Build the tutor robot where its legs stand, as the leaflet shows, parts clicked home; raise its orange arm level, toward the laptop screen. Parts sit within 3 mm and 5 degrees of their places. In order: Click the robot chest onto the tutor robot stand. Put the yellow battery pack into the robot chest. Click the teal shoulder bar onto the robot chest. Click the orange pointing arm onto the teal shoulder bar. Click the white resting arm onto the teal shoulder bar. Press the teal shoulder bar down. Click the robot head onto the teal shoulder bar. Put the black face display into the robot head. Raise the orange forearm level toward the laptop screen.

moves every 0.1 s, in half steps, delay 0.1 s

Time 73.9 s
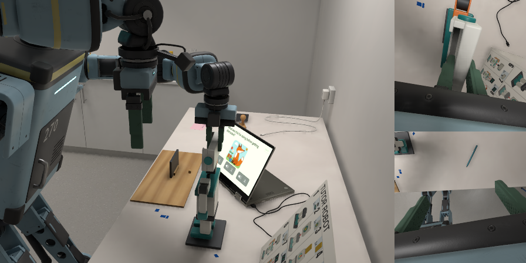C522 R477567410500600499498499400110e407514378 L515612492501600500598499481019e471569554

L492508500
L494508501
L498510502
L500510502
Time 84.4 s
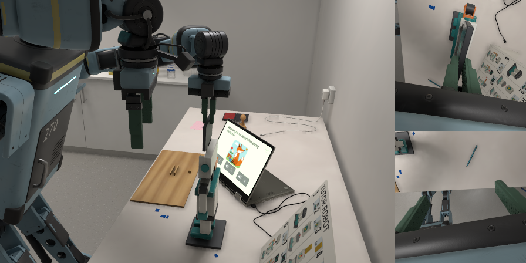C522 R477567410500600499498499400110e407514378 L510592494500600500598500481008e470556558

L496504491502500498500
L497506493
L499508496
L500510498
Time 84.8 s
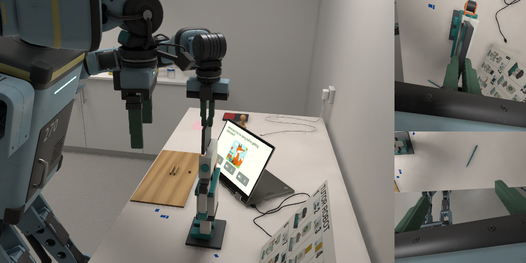C522 R477567410500600499498499400110e407514378 L509594492501600501598499482008e470557556

L500510500
L500508500
L500508500
L500510500
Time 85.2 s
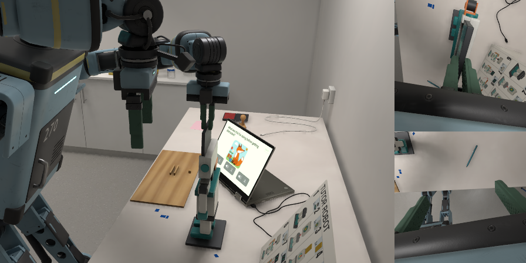C522 R477567410500600499498499400110e407514378 L510596492501600501598499481008e470558556

L500510500
hold
hold
hold
L500518500
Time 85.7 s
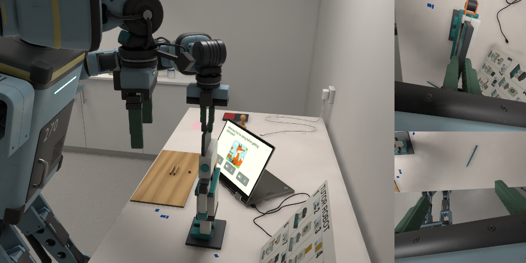C522 R477567410500600499498499400110e407514378 L510597492501600501598499481008e470559556

L500536500
L500544502
L500540502e502516509
L500532500e501510506
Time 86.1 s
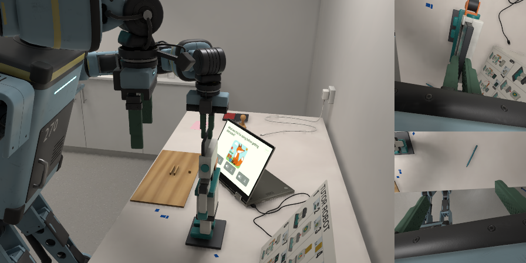C522 R477567410500600499498499400110e407514378 L510604492501600501598499481008e471563557

L500522500
L500516500
L500516500
hold
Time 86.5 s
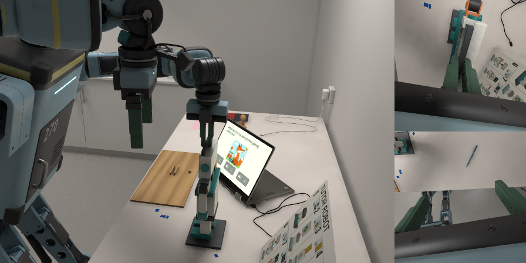C522 R477566410500600499498499400110e407514378 L510609492501600501598499482008e471565558

hold
L500508500
L500504500500500502513
hold
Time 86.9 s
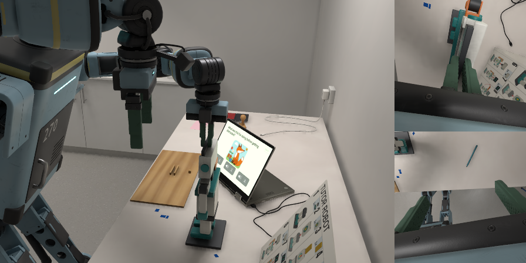C522 R476567410500600499498499400110e407514378 L509609492501600501598499482008e471565558

hold
L500500500
L500498500
L500482500
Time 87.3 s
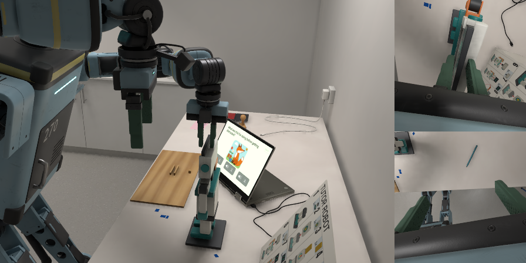C522 R477567410500600499498499400110e407514378 L510609492501600500598500482021e471565558

L502466502500502498500
L503468515500512488500
L504480531500524478500
L507496548500534469500
